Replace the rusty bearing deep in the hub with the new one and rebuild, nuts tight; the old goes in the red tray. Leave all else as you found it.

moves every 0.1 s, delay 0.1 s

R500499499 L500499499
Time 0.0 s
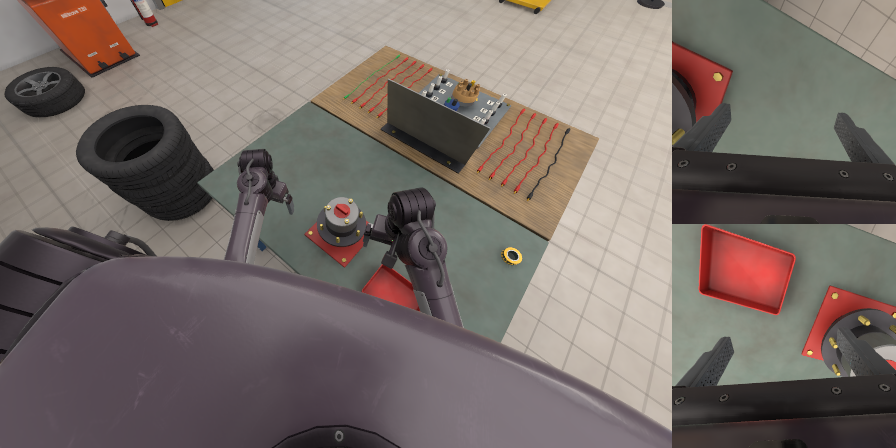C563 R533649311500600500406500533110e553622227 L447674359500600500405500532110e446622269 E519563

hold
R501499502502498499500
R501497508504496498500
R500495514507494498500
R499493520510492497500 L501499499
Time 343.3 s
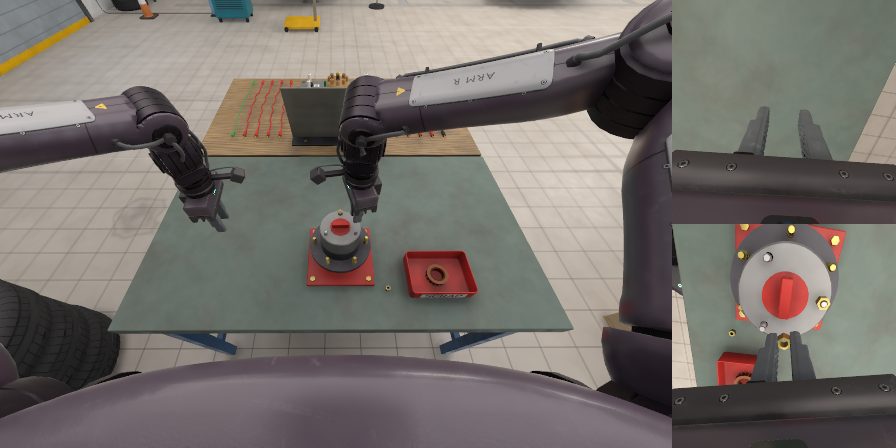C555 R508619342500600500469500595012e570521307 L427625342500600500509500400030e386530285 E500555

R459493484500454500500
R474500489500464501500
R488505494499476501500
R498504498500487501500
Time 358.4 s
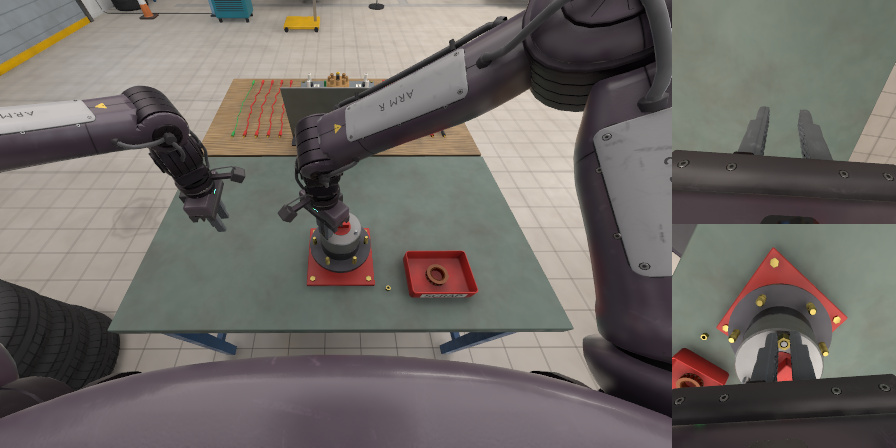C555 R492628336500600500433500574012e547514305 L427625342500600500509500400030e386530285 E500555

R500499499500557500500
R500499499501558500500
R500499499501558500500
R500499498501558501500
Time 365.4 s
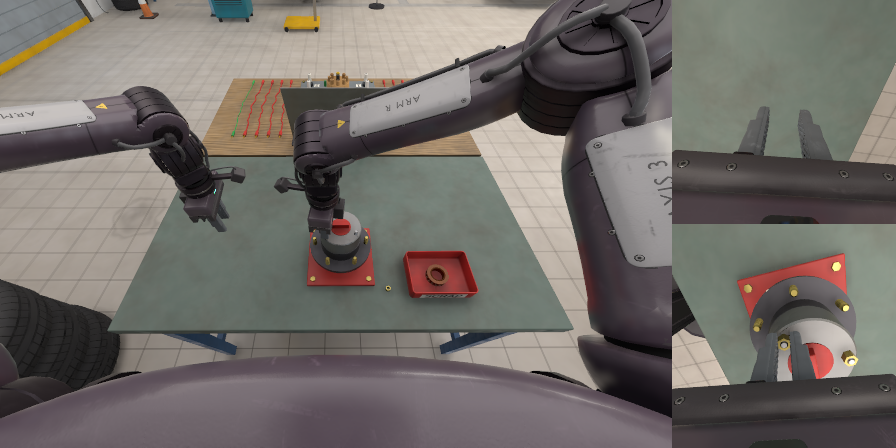C555 R492628336500600500524500597012e553522309 L427625342500600500509500400030e386530285 E500555

R501500498500554500500
R501500498500554500500e504514504
R501500497500554500500
R500500497500555500500
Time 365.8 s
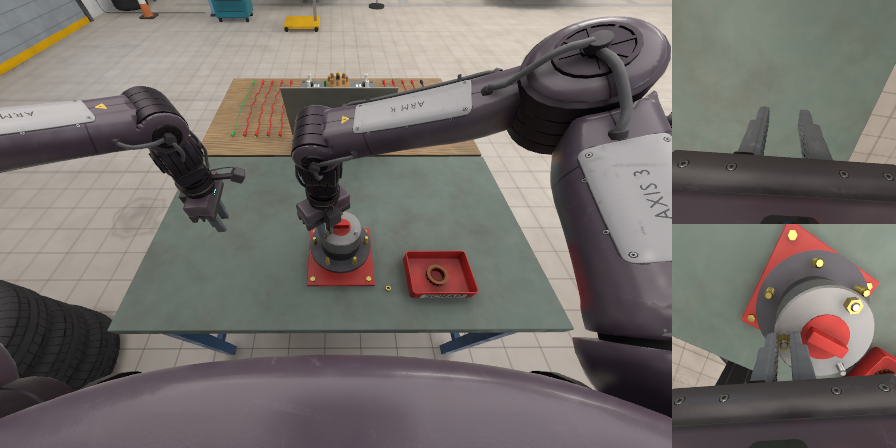C555 R492628336500600500588500548012e556529311 L427625341500600500509500400030e386530285 E500555

R500500497500554500500e500508502
R500500497500554500500e498504501
R500500497500554500500e497500500
R499500497500554500500e497503501
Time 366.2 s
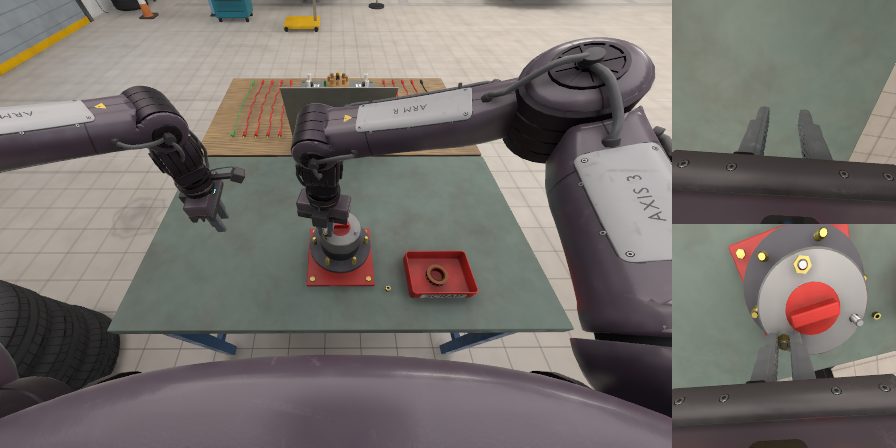C555 R492628336500600500595500468012e557533312 L427625341500600500509500400030e386530285 E500555

R499500497500554500500e497500500
R499500497500554500500
R499500498500554500500e497503501
R499500498500554500500e496498500
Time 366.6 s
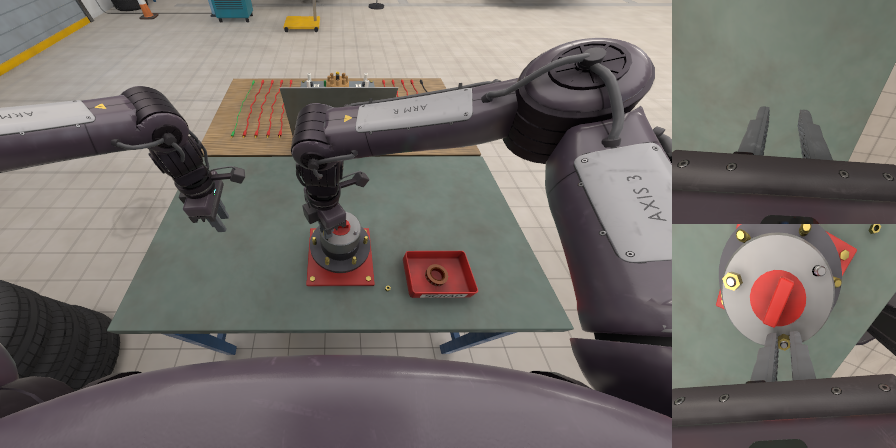C555 R492628336500600500540500409012e558533312 L427625341500600500509500400030e385530285 E500555

R498500498500554500500e496499500
R498500498500554500500e498501500
R499500499500542500500e497500500
R499500499500521501500
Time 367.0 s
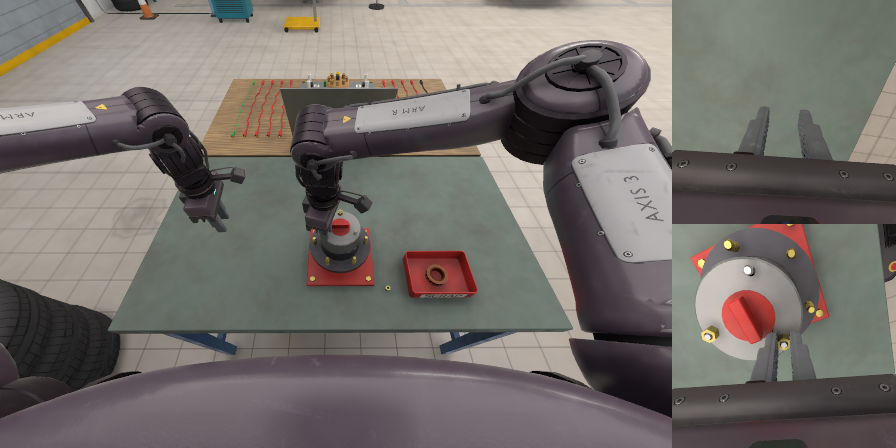C555 R492628336501600500461500408013e557533312 L427625342500600500509500400030e386530285 E500555

hold
hold
R500500498500501500510
R500500498500501500506
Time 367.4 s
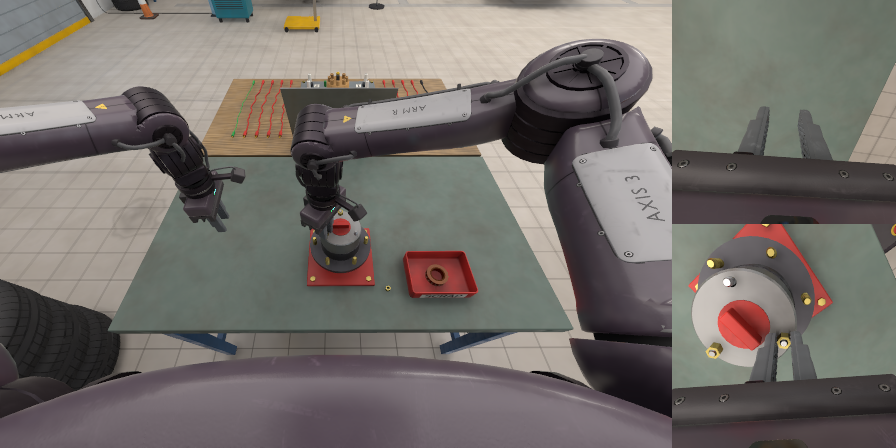C555 R492628336500600500445500416013e557533312 L427625342500600500509500400030e386530285 E500555

hold
hold
hold
hold
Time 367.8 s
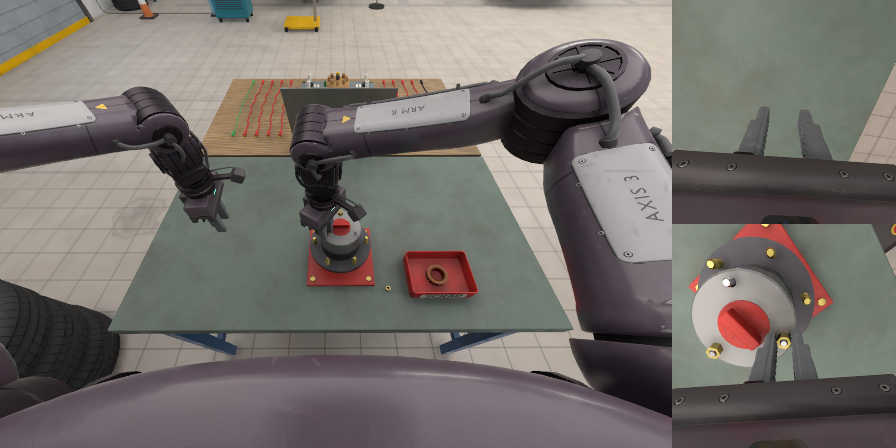C555 R492628336500600500445500417022e557533312 L427625342500600500509500400030e386530285 E500555

R501497499
R502486499
R502475499500496500500e500478494
R507475496500479500500e501470491
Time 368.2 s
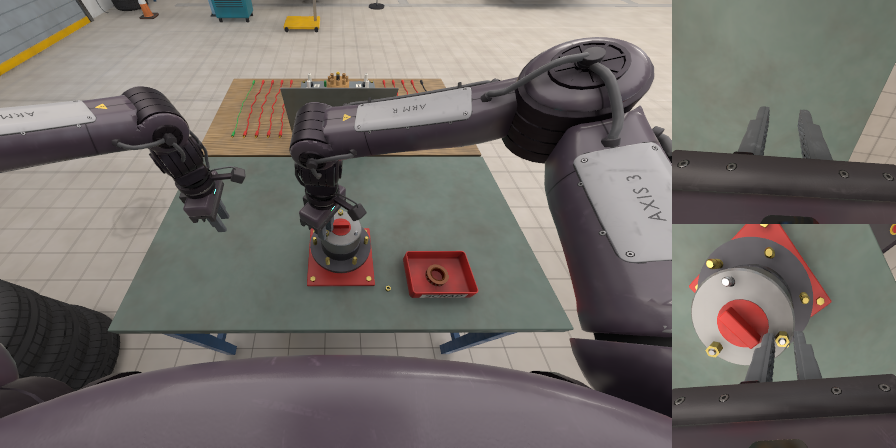C555 R492626336500600500444500417019e558531312 L427625342500600500509500400030e386530285 E500555

R513482492500461500500e507472490
R522491489500451500500e517483492
R529499487500448500500e523489493
R534507484500447501500e525490492
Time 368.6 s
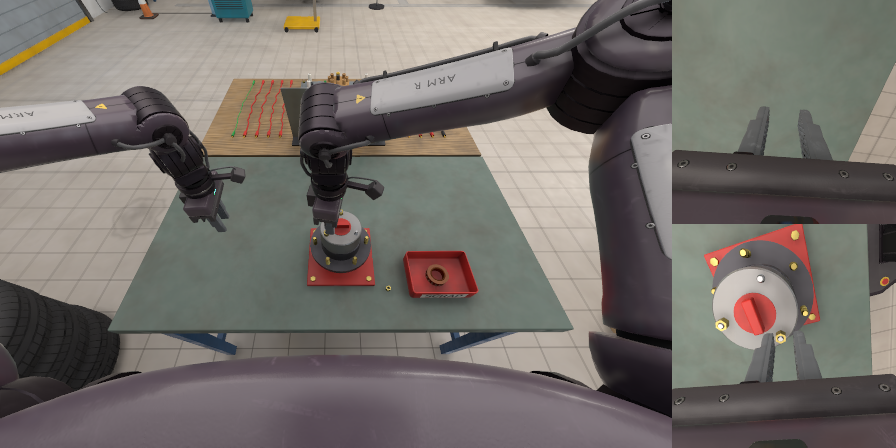C555 R497618333500600500492500400019e562520308 L427625342500600500509500400030e386530285 E500555

R537512482500446500500e525490491
R538516480500446500500e523493491
R537520480499446500500e522495491
R537526481499446500500e524506495
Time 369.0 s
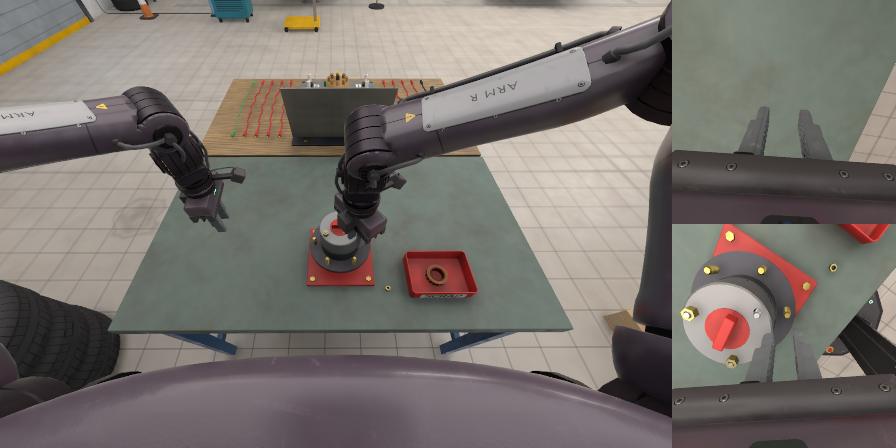C555 R512623326500600500567500426019e573516304 L427625342500600500509500400030e386530285 E500555

R537530482500446500500e530521499
R536537483500446500500e535537502
R533543484500447500500e529542502
R526549487500450500500e522544502
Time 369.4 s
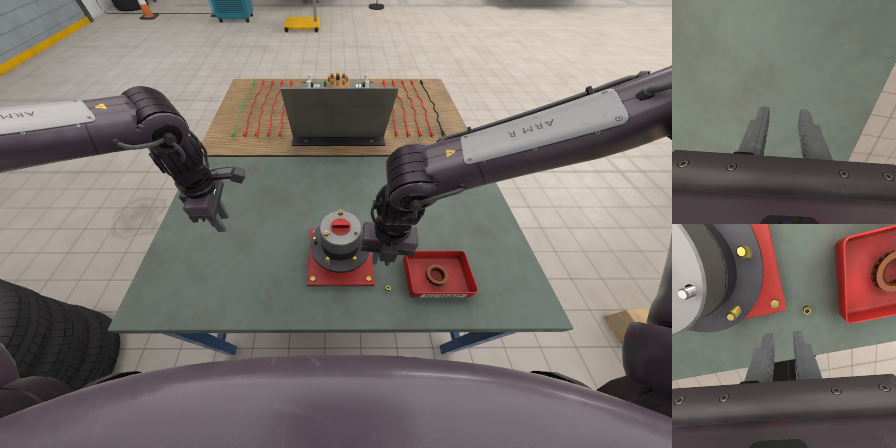C555 R528637318500600500600500498019e587524303 L427625342500600500509500400030e386530285 E500555

R517549490500456500500e516547502
R509541494500469500500e511541501
R504529497500483500500e504531501
R501515499501493500500
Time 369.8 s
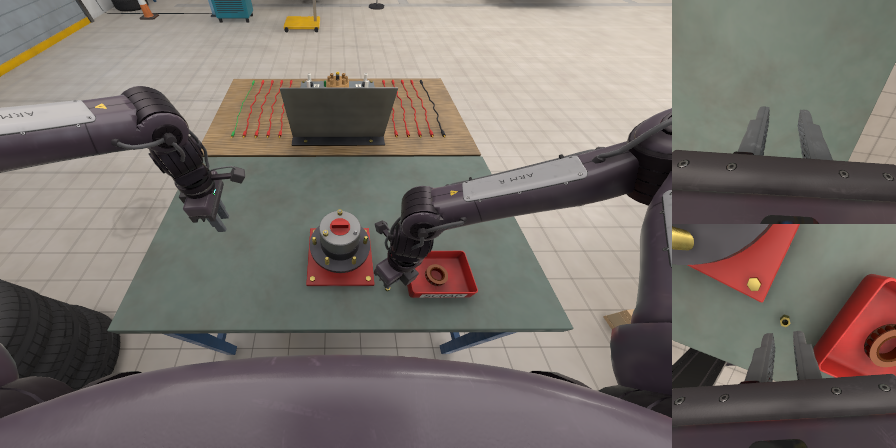C555 R536658314500600500582500558019e594543303 L427625342500600500509500400030e385530285 E500555

hold
hold
hold
hold
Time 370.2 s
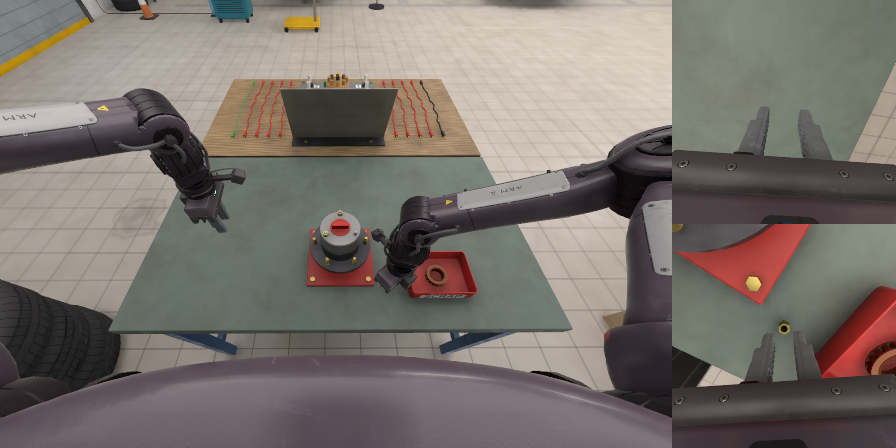C555 R536662314500600500578499563019e594547303 L427626342500600500509500400030e386531285 E500555

hold
hold
R500499500
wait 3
R500510500e500512501
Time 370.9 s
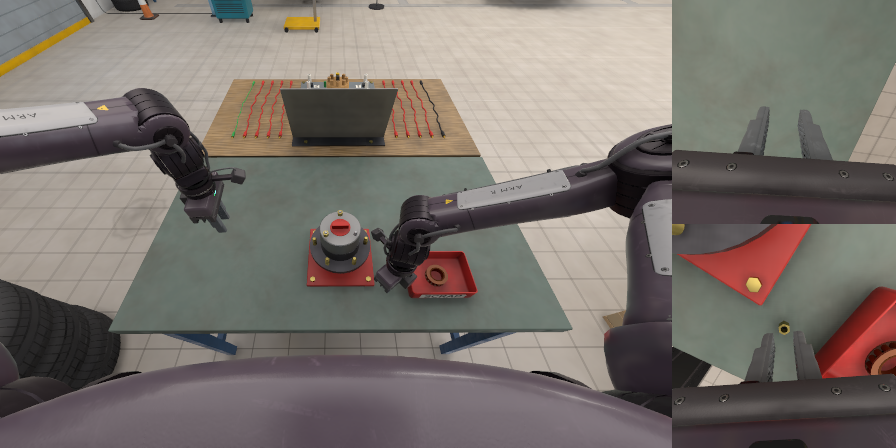C555 R536662314500600500578500563019e594547303 L427626342500600500509500400030e386531285 E500555

R499519500e499523500
R500519499499500500500
R501514500
R501508499
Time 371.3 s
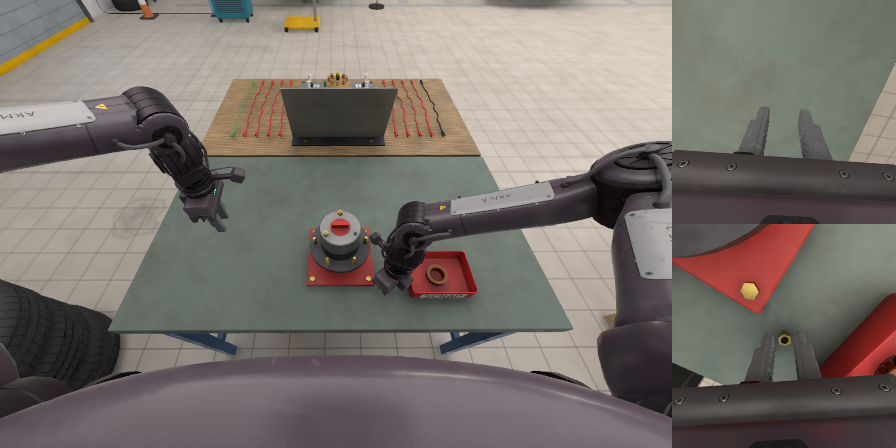C555 R536668315500600500578500563019e594553303 L427625342500600500509500400030e385530285 E500555

hold
hold
R500499499500500501481
hold
hold
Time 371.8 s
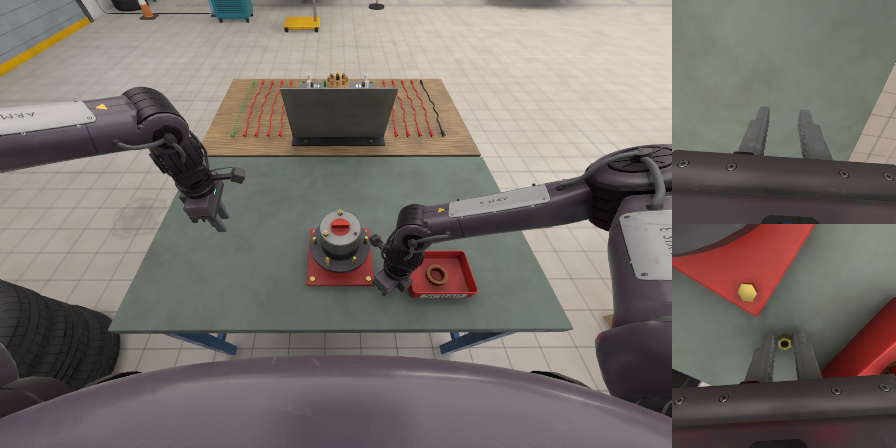C555 R536670315500600499578500563019e594554303 L427626342500600500509500400030e386531285 E500555

hold
hold
hold
hold
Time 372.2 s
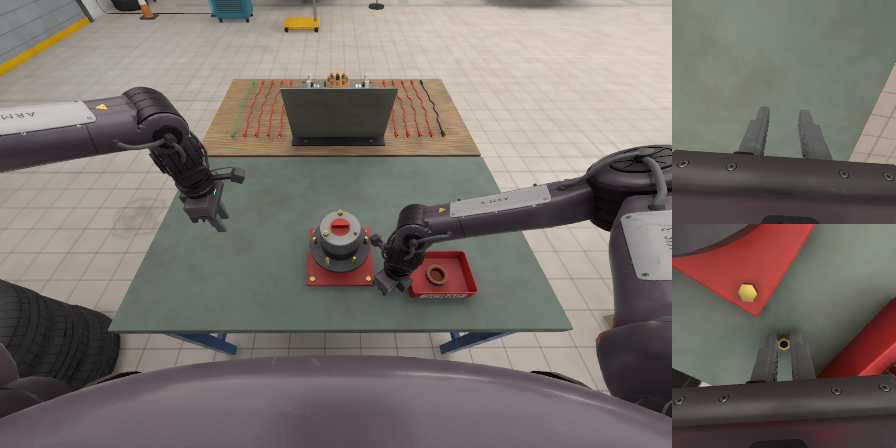C555 R536670315500600499578501563012e594554303 L427626342500600500509500400030e386531285 E500555

R501500499
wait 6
R501489498
R501475499501498500500
R499459501500491500500
R496448503500482500500
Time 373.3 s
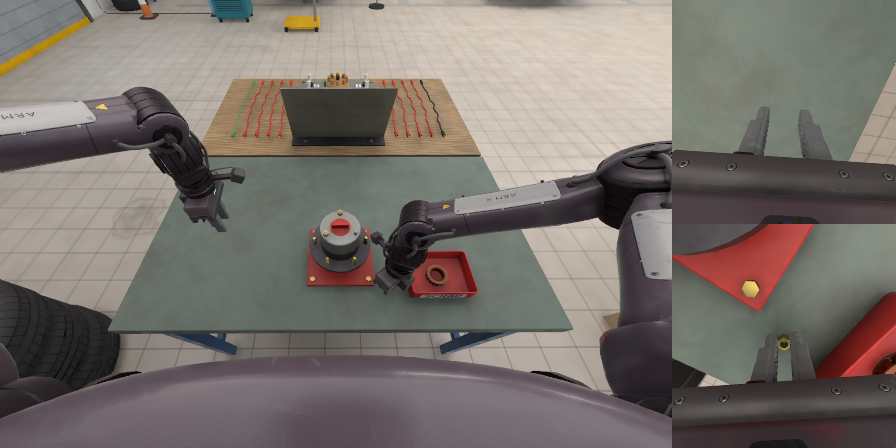C555 R536664315499600500577500564012e595551302 L427626342500600500509500400030e386531285 E500555

R489444508500469500500
R481445515500457499500
R475448522500450499500e473462508
R471453526499447500500e470463507
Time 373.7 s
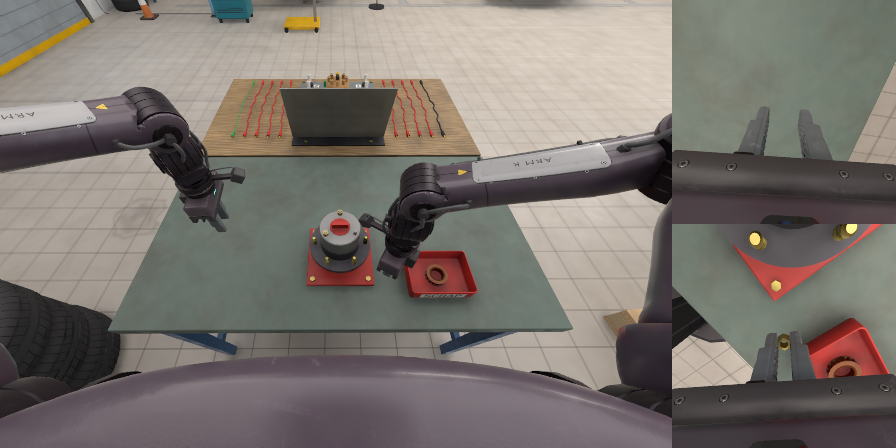C555 R531641319500600500542500591012e594537302 L427625342500600500509500400030e385531286 E500555

R469460526499446500500
R469466525500446500500
R473474522500448501500
R478482518500452501500
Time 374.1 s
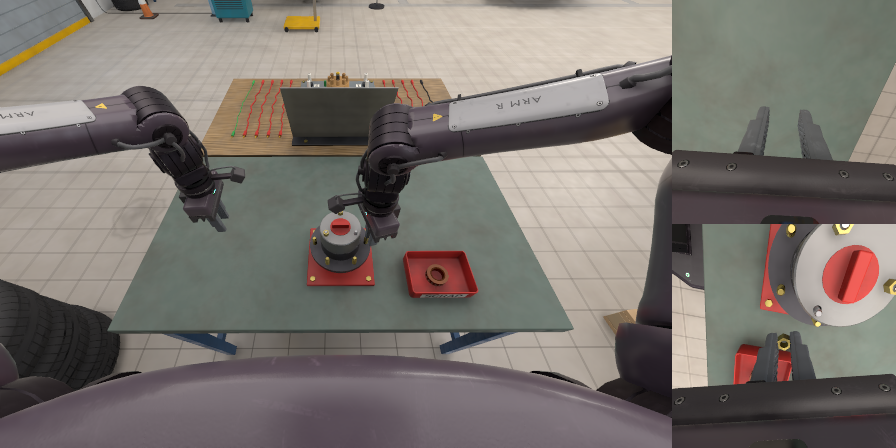C555 R518623330501600500462501593012e580522305 L427625342500600500509500400030e386530285 E500555

R487490512500463501500
R495497505500475501500
R499500501501487501500
R501500499501496500500
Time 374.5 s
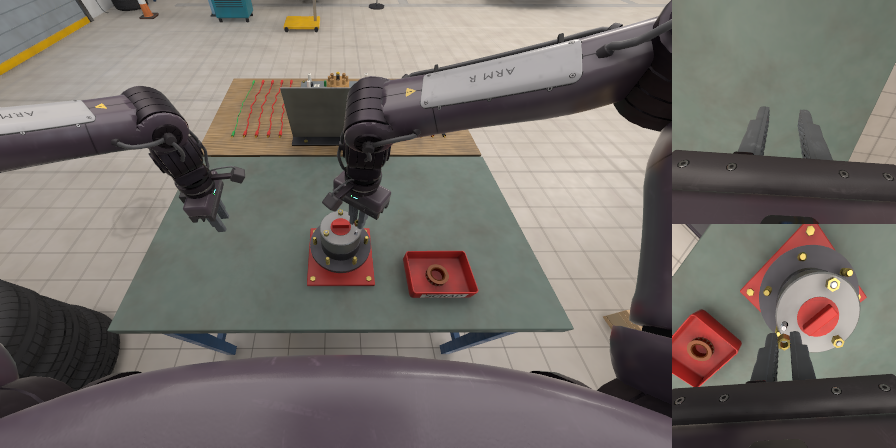C555 R511618336500600499418500557012e573518305 L427625342500600500509500400030e386530285 E500555

hold
hold
R501504499
R501509498
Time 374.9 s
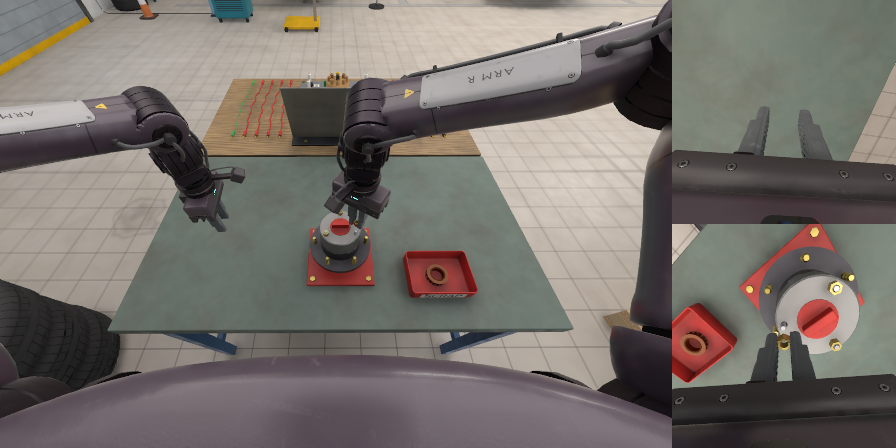C555 R511618336500600500416500554012e572517305 L427625342500600500509500400030e386530285 E500555

R501511498
R501511498
R501511498
R501511498
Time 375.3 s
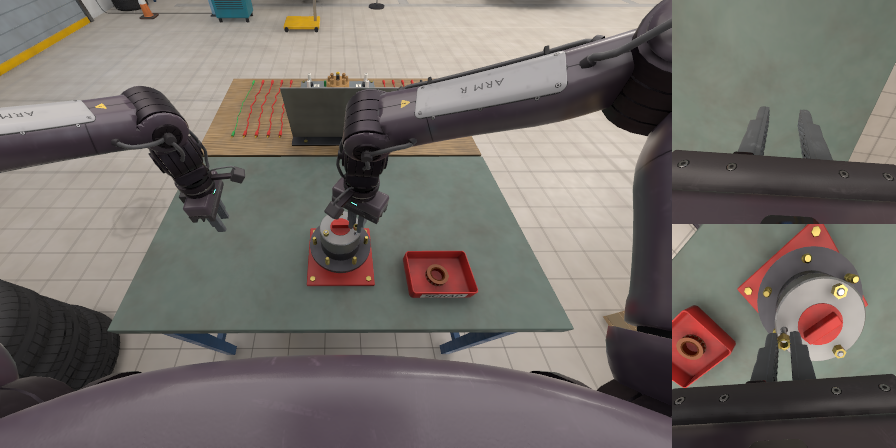C555 R511623336500600500416500555012e572520306 L427625342500600500509500400030e386530285 E500555

R501510499
R501508499500503500500
R501504499500523500500e499507503
R500501499500544500500e503510503
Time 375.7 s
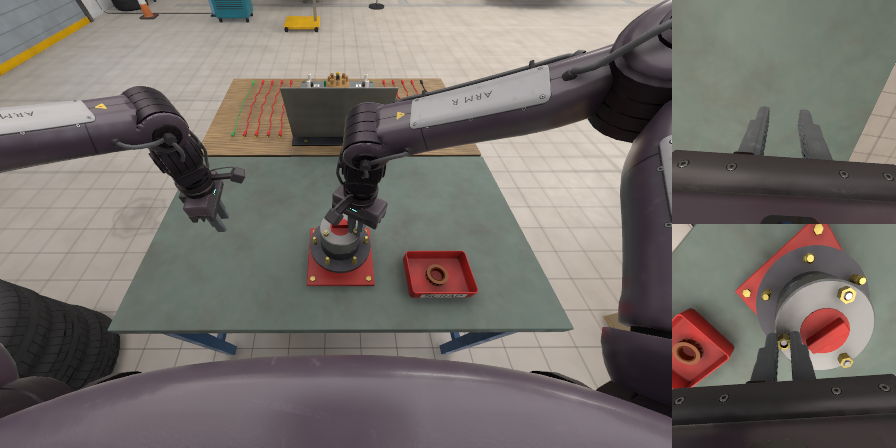C555 R511627336500600500417500556012e571522307 L427625342500600500509500400030e386530285 E500555

R501501499500553500500
R501501499500555500500
R501501498500555500500
R501501498500555500500
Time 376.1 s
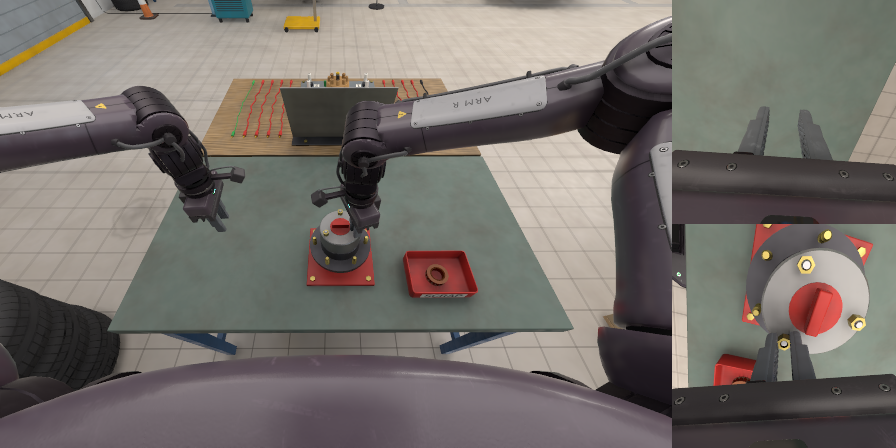C555 R511627336500600500476500597012e573527309 L427625342500600500509500400030e386530285 E500555

R501501498500556500500
R501501498500556500500e497505502
R501501497500555499500e497500501
R501501497500555499500e496499501
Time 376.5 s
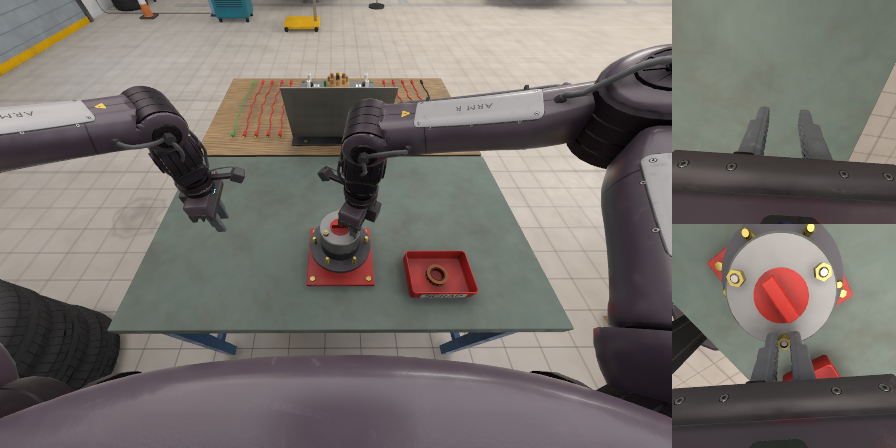C555 R511627336499600500556500583012e575532309 L427625342500600500509500400030e385530285 E500555

R501501497500555500500e498502501
R500501497500555500500e498501501
R500501497500555500500e497502501
R500501497500555500500e499503501
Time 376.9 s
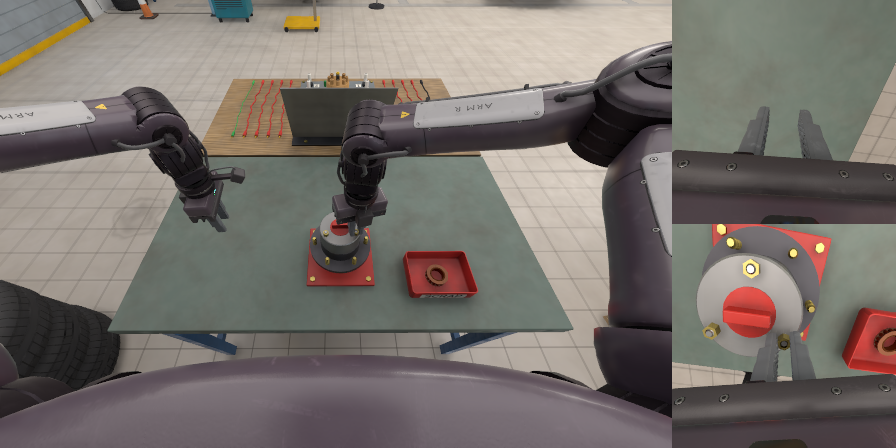C555 R511627336500600500599500515012e575531309 L427626342500600500509500400030e385530285 E500555

R500501497500555500500e498502501
R500501497500555500500e497501501
R499501497500555500500e497500501
R499501497499555500500
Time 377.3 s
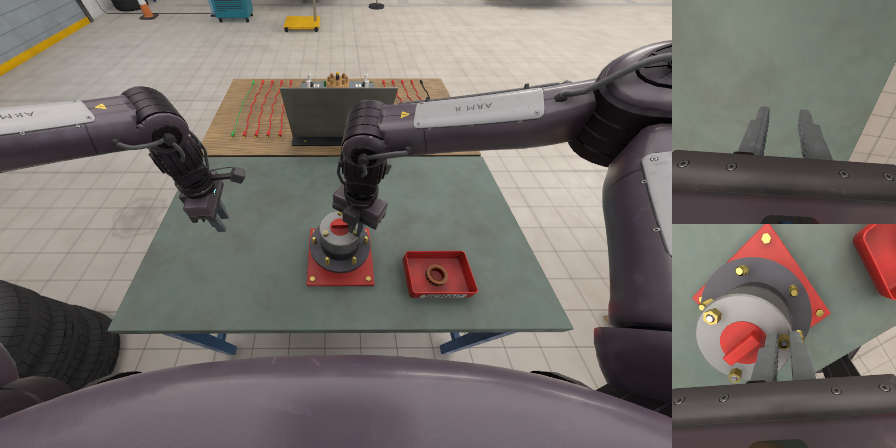C555 R511627336500600500577500437012e575531309 L427625342500600500509500400030e385530285 E500555

R499501497500555500500e497501501
R499501497500555500500
R499501498500555500500e497500501
R499501498500555501500e497501501
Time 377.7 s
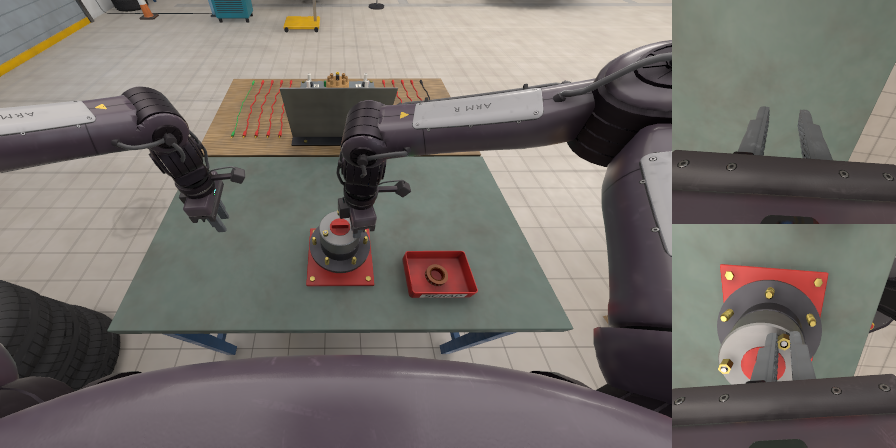C555 R511627336500600500506500400012e575532310 L427625342500600500509500400030e385530285 E500555

R499501498500556500500e498501501
R499501498500556500500e498502501
R499501498500555500500
R499501499500551500500e499503501
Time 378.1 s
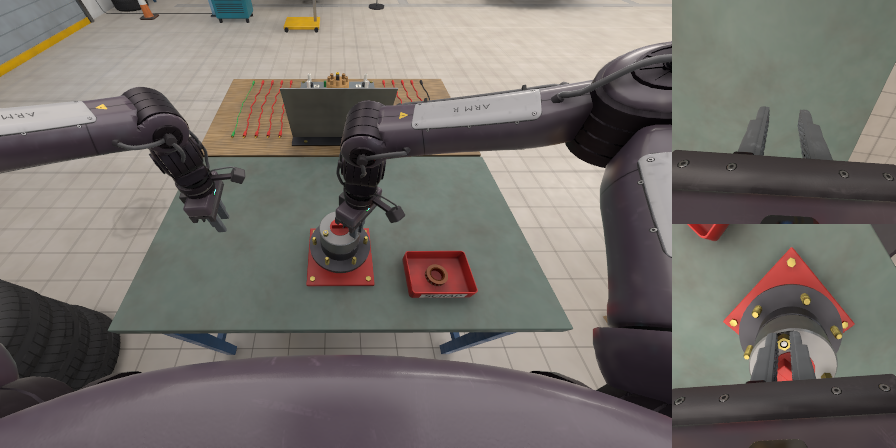C555 R511628336500600500430500429012e574532310 L427626342500600500509500400030e385531285 E500555

R499501499500532501500e497497500
R499501499500512501500
hold
hold
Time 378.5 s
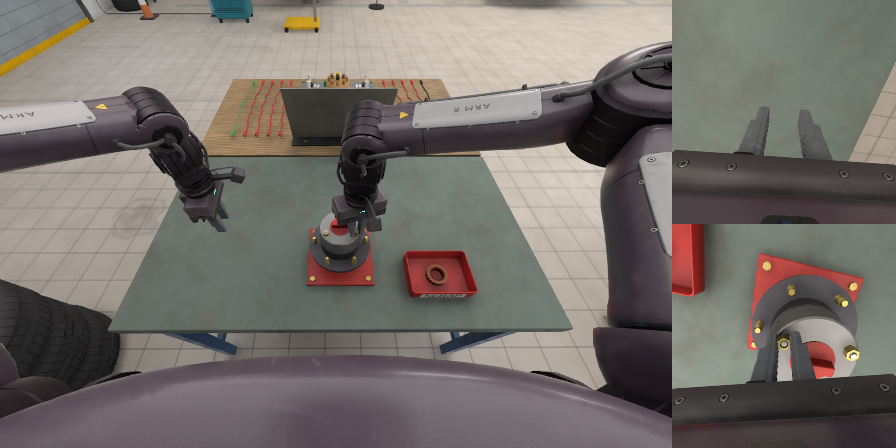C555 R511628336500600500404500471012e574532310 L427625342500600500509500400030e385530286 E500555

R500501499500500500510
R500501499500500500507
hold
R500501499
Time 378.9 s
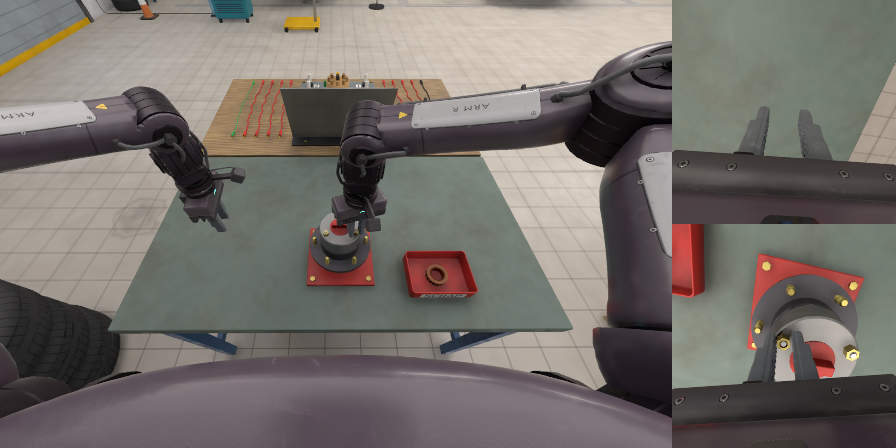C555 R511628336500600499404500471022e574532310 L427625342500600500509500400030e386530285 E500555

R501499499501496501500
R501499498500476501500
R501499498500454500500e493488499
R501499499500444500500
